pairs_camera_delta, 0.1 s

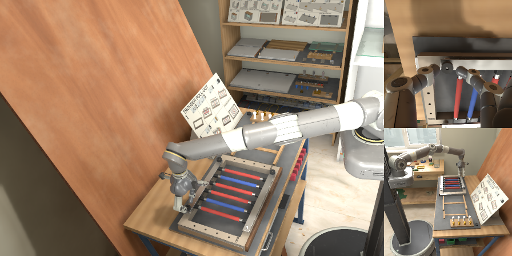R -19 314 1488, 14 78 61, 47 -59 65, 31, tips 0 -28 176, 30 124 158, 0 26 178, -30 124 158. Base. Camera 2060, -12 -81 -58

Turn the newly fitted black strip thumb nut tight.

position x=-1 y=-1 z=+0 rotation rx=-3.2 ry=-20.9 rz=-14.9 grip=+1 thumb thumb_x=+0 thumb_y=+0 thumb_z=+0 index index_x=+0 index_y=+1 index_z=-1 middle middle_x=+0 middle_y=+0 middle_z=+0 ring ring_x=+0 ring_y=+0 ring_z=+0 | base forward=+0 left=+0 turn_left=+0.0
